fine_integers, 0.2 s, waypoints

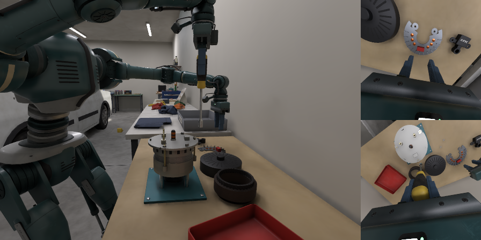R 522 46 370, 1 1 -100, -10 99 1, 29. L 574 339 133, 0 0 -100, -46 89 0, 38. Base. Camera 595 -518 327, -24 95 -19, 97 24 0
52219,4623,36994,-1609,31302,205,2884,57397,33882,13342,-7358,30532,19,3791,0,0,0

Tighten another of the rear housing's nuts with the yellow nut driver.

52215,4626,35794,-6879,30537,131,0,57367,33869,13334,-7358,30532,20,3791,1,-1,-1
